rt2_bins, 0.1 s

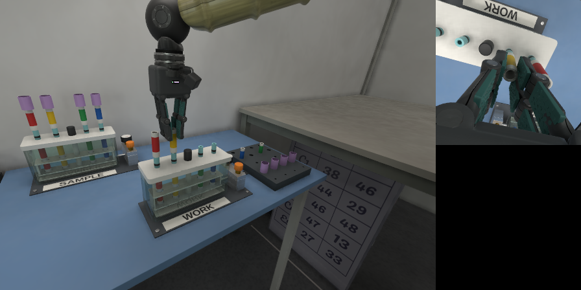R 708 47 1076, 0 1 -100, -2 100 1, 16. Camera 272 218 1244, 74 -53 -40, -56 -83 6

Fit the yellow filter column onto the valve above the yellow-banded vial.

0 128 128 128 128 128 128 255
